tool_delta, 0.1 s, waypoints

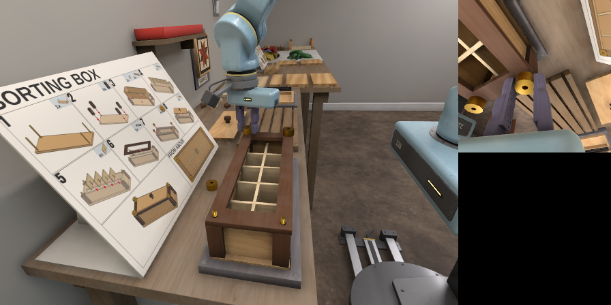R 18 210 536, 0 100 0, -85 0 52, 22. Base. Camera 297, -3 46 89, 100 7 0

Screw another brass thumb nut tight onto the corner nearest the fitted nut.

R499497503501501532478 B500500500
